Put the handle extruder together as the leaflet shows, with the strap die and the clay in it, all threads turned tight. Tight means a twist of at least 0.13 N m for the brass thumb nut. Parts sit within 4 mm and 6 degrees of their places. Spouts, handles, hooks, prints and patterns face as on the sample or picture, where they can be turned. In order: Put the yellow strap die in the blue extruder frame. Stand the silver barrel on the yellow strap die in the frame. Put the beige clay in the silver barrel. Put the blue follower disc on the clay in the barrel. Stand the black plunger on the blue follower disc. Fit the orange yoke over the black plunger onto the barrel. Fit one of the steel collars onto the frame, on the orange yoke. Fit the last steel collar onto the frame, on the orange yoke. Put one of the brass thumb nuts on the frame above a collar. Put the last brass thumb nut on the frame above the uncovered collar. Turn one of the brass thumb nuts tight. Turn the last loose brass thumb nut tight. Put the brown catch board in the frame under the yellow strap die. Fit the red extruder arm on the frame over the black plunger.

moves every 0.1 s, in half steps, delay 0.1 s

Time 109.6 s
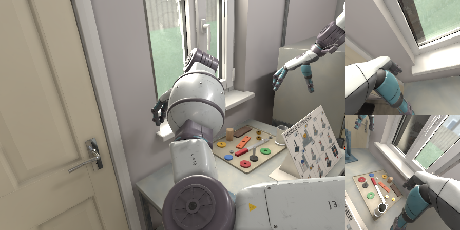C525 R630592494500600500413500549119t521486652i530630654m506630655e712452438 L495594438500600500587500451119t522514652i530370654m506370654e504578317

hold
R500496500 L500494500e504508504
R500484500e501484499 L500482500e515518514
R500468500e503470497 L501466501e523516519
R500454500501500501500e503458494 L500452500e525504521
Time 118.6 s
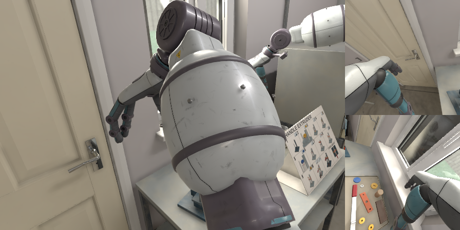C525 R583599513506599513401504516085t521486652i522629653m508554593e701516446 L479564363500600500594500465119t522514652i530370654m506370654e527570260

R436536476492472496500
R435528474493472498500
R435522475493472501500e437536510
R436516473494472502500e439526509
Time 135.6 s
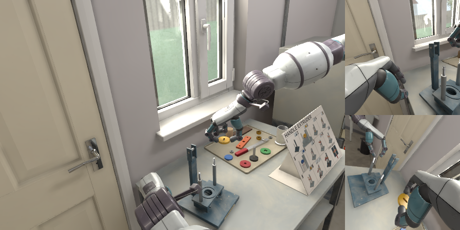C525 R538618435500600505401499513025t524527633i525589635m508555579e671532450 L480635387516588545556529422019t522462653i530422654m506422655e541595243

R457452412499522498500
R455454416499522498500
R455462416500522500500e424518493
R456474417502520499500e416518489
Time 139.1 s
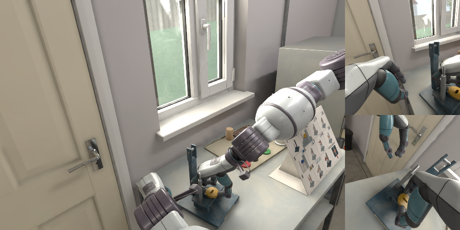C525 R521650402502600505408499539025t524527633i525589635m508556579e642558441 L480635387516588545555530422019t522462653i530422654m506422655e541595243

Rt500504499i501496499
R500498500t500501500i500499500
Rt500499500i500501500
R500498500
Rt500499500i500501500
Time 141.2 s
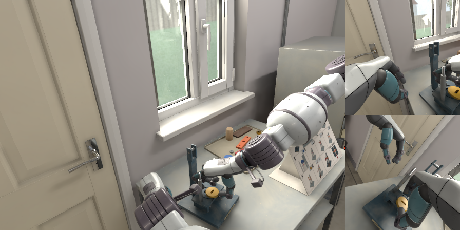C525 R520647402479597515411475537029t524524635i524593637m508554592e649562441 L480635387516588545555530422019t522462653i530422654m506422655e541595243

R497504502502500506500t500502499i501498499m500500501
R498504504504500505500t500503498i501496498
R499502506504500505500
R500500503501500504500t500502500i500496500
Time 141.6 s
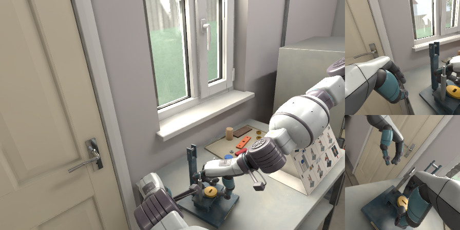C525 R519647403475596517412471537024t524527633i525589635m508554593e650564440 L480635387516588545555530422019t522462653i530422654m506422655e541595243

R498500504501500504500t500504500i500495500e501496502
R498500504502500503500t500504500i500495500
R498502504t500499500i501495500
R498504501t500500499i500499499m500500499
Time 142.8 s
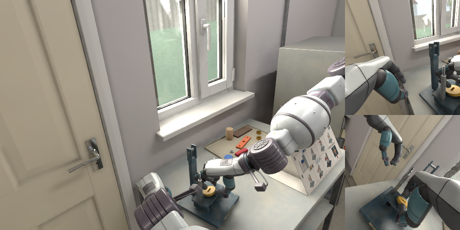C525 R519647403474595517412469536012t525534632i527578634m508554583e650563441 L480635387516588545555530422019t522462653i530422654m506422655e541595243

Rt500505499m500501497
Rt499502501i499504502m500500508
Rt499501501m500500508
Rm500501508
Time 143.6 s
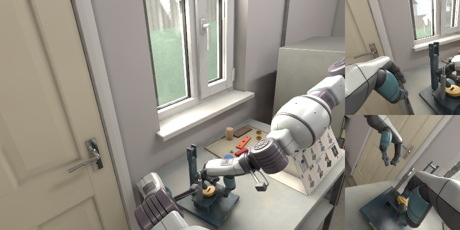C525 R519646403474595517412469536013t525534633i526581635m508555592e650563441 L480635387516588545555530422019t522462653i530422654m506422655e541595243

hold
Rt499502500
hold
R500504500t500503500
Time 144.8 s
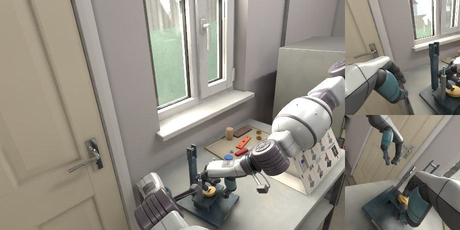C525 R520648402474595517412469536011t524537633i526581635m508555592e651564440 L480635387516588545555530422019t522462653i530422654m506422655e541595243

hold
hold
hold
Rt500499500
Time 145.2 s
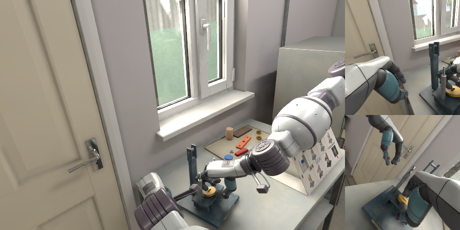C525 R520648402474595517412469536011t524536633i526581635m508555592e651564440 L480635387516588545555530422019t522462653i530422654m506422655e541595243

hold
hold
hold
R504494499i500498500
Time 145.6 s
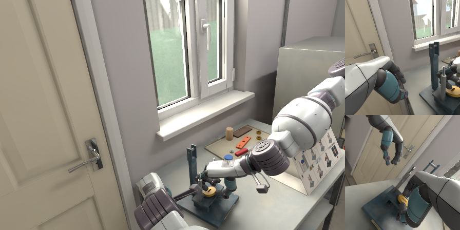C525 R520648402474595517412469536012t524535633i526581635m508555592e651564440 L480635387516588545555530422019t522462653i530422654m506422655e541595243

R506490498t500502499i500498499
R502488499t500504499i501496499m500500497
R496492501t500506498i501495498m500499496
R492498503t500501501i500498501m500500501
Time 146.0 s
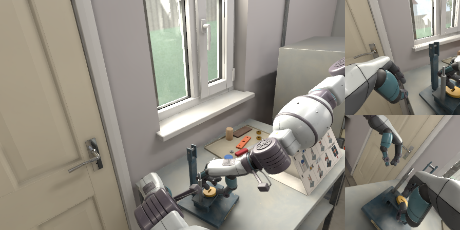C525 R520646402474595517412469536005t524540632i527576634m509554589e651563441 L480635387516588545555530422019t522462653i530422654m506422655e541595243

R494504502t500497501i500501501
R498508501t500499500i500499500m500500502
R502510499t500500501i500499500m500500501
R503510498t500501500i500499500
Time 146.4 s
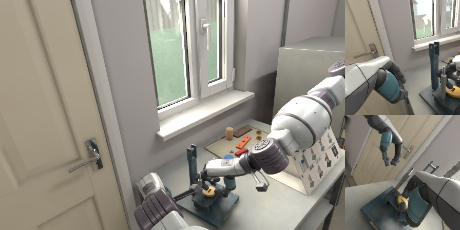C525 R520647402474595517412469536006t524538633i527576635m509554592e651563440 L480635387516588545555530422019t522462653i530422654m506422655e541595243

R503508498t500503499i500498499m500500499
R498508501t500501500i500500501m500500501
R495506506t500500501i500501500
R493502508t500499502m500500501
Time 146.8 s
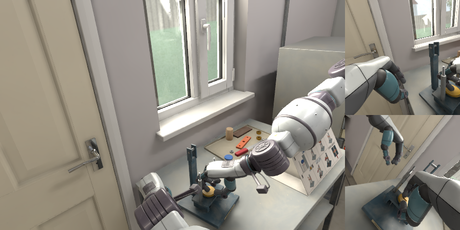C525 R520648403474595517412469536004t524541633i527576635m509554593e651564440 L480635387516588545555530422019t522462653i530422654m506422655e541595243

R494500505
R495500504
R496502505
hold
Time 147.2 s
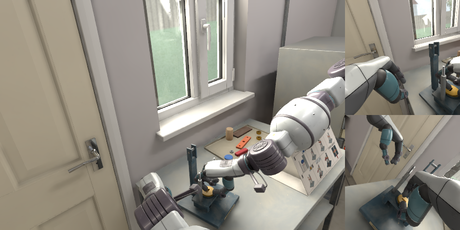C525 R519648404474595517412469536004t524541633i527577635m509554593e650564440 L480635387516588545555530422019t522462653i530422654m506422655e541595243

hold
R502498499
R504494495
hold
R502496499
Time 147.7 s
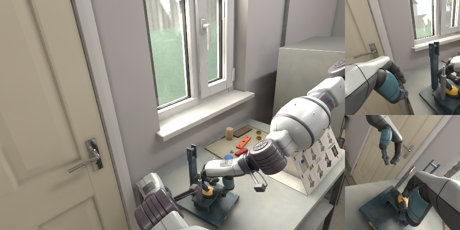C525 R519647403474595517412469536005t524540633i527577635m509554593e651564440 L480635387516588545555530422019t522462653i530422654m506422655e541595243

hold
hold
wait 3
R500498500
R500494500
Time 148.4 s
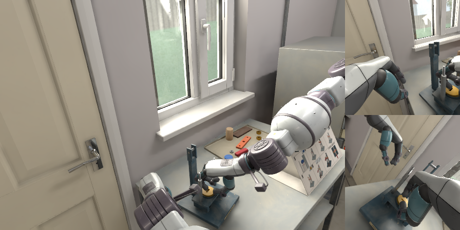C525 R519647403474595517412469536005t524540633i527577635m509554593e651564440 L480635387516588545555530422019t522462653i530422654m506422655e541595243

R500484500e499488506
R500472500e502482509
R498450501e504474512
R500430500e508468514
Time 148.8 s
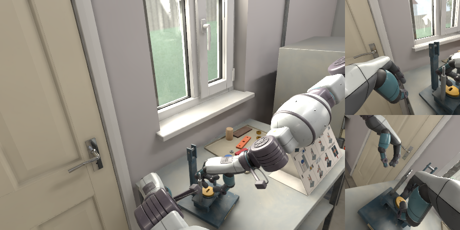C525 R519641403474595517412469536005t524540633i527577635m509554593e651560442 L480635387516588545555530422019t522462653i530422654m506422655e541595243

R501414502e511460517
R506410508500500500500e516456518
R517414522500502500500e530452520
R533426540499506498500e546448520
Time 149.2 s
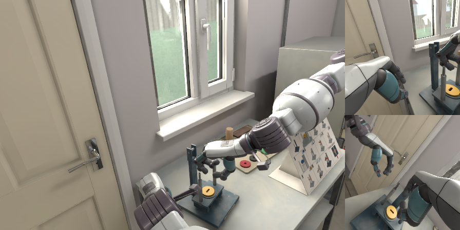C525 R521622406473595518413468537005t524540633i527577635m509554593e655551446 L480635387517588545555530422019t522462653i530422654m506422655e541595243

R552454558496510495500e559450518
R562478571496514495500e567456514
R566498575495518494500e563462510
R558508569495518494500
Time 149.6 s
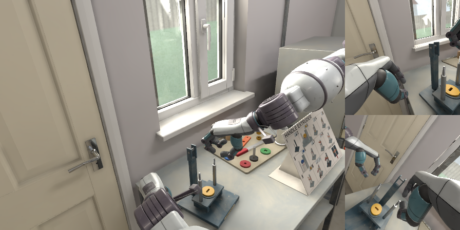C525 R532616418477596518415472545005t524540633i527577635m509554593e669541449 L480635387517588545555530422019t522462653i530422654m506422655e541595243

R538506546
R520506523499504498500
R506502508
hold
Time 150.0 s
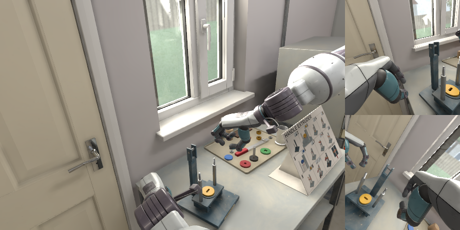C525 R539617426480597517418474551005t524540633i527577635m509554593e674538449 L480635387516588545555530422019t522462653i530422654m506422655e541595243

R500500500
hold
Ri500500501
Rt500496505i498505507
Rt500482516i496521518
Rt501462520i495540518
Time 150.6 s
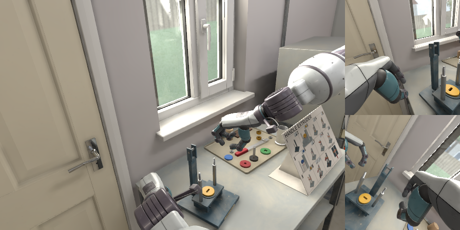C525 R539617426481597517418474551015t524534640i524585645m509554593e674538449 L480635387516588545555530422019t522462653i530422654m506422655e541595243

Rt497459513i497540509
Rt500467503i500529499
Rt497481498
Ri500506499
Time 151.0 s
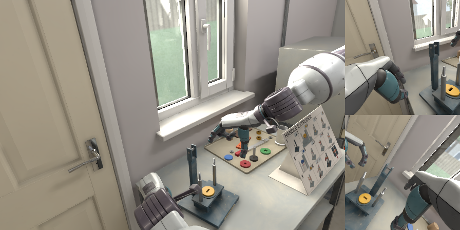C525 R539617426481597517418474551080t523490653i522627653m509554593e674538449 L480635387516588545555530422019t522462653i530422654m506422655e541595243

Ri500501500
Ri500501500
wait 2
R505498506t500501501i500498501
R514498515499504498500t500504501i499495502
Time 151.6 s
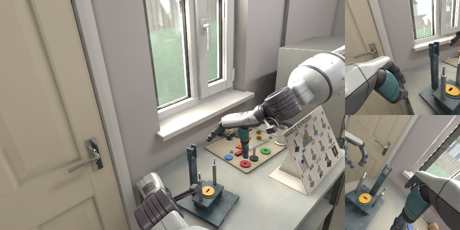C525 R540617427481597517418475551084t521487652i522629653m509554593e674538449 L480635387516588545555530422019t522462653i530422654m506422655e541595243

R526500530499508498500t500508501i499492502
R541506547498510497500t500510501i500490501
R556510563496512495500t500511501i500491500
R563510572495516496500t500509500i500492499
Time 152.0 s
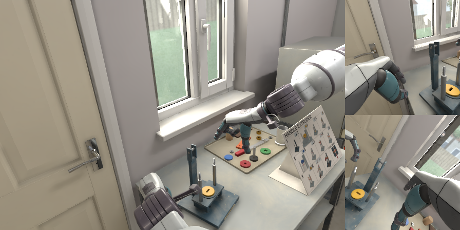C525 R548618436484597517421478557068t521497654i521617655m509554593e682534449 L480635387517588545555530422019t522462653i530422654m506422655e541595243

R564510577495518496500i500492500
R566512575495518496500t500502498i500491500
R567512574496516495500t500505500i500490500
R573512572495516494500t500508500i500490500
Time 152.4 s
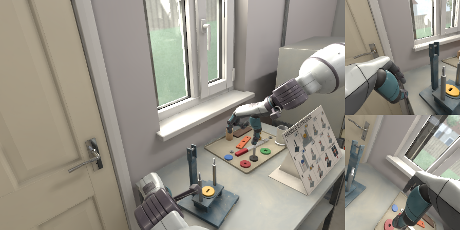C525 R565621454490598514429483569053t521505653i521604655m509554593e693526448 L480635387517588545555530422019t522462653i530422654m506422655e541595243

R575512571494518495500t500510500i500490500
R577512567495518496500t500511500i500496500
R579512563495516496500t500511500i500495500
R582512560495516496500t500501500m500500499
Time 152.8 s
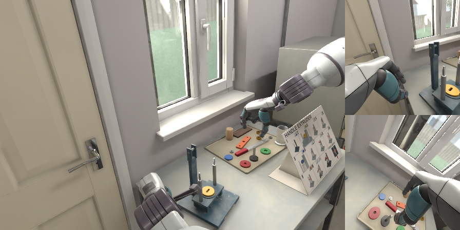C525 R580623467493599511437487577038t521517653i521597655m509554593e702518446 L480635387516588545555530422019t522462653i530422654m506422655e541595243

R584512556495518496500t501503500i501491499m500500497
R586510552495518496500t500501500i500499500m500501500e539472485
R588510551495518496500t500504500m500500501
R588510548495516496500
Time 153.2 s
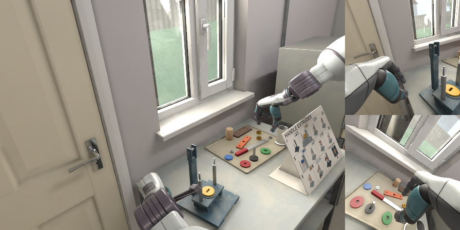C525 R601626479498600507449492586034t521520653i522594655m509554592e711511443 L480635387517588545555529422019t522462653i530422654m506422655e541596243

R589510547493516498500t500502500
R588512548493518498500
R577512541495516496500
R563512532496512498500
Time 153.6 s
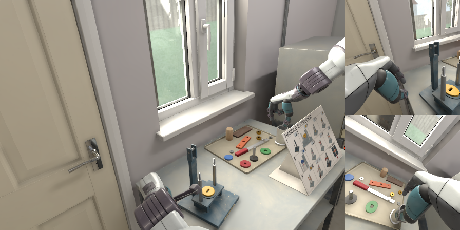C525 R619629489500600503459497591033t521521653i521594655m509554593e717504440 L480635387516588545555530422019t522462653i530422654m506422655e541596243

R539514521
R516516508499502498500
R504512502
hold
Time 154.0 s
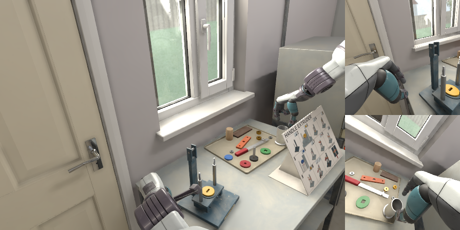C525 R622631490500600502461498592033t521521653i521594655m509554593e718503439 L480635387516588545555530422019t522462653i530422654m506422655e541596243

R500502500
hold
R500500500
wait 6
R499504498
R499510498
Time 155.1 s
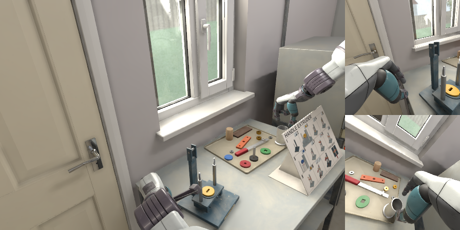C525 R622632490500600502461498592033t521521653i521594655m509554593e717503439 L480635387516588545555530422019t522462653i530422654m506422655e541596243

R499522498501502502500
R497530500
R497532500
R500532500
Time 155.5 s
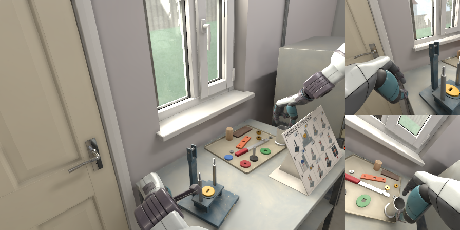C525 R622637490500600503462497592033t521521653i521594655m509554593e715506441 L480635387516588545555530422019t522462653i530422654m506422655e541596243

R500524500
R500514500
R500506500
hold
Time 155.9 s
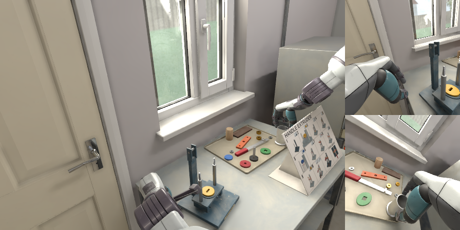C525 R622641490500600503462497592033t521521653i521594655m509554593e714508442 L480635387516588545555530422019t522462653i530422654m506422655e541596243

hold
Rt500502500i500497500
Rt500505500i500494500
hold
Rt500505500i501494500
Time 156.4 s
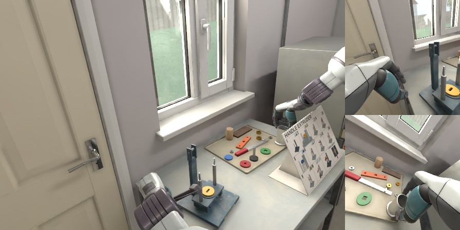C525 R622641490500600503462497592028t521524653i522590655m509554593e713508442 L480635387516588545555530422019t522462653i530422654m506422655e541596243

Rt500500499i500497500
Rt500506499i501492498m500500498
Rt501514498i502486497m500499496
Rt502518497i503482496
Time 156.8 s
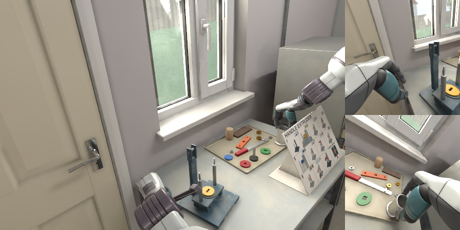C525 R622641490500600503462497592025t521525653i522588655m509554590e713508442 L480635387516588545555530422019t522462653i530422654m506422655e541596243

Rt502518497m500500496
Rt501519496i502482496m500500496
Rt502519496m500500496
Rm500500496
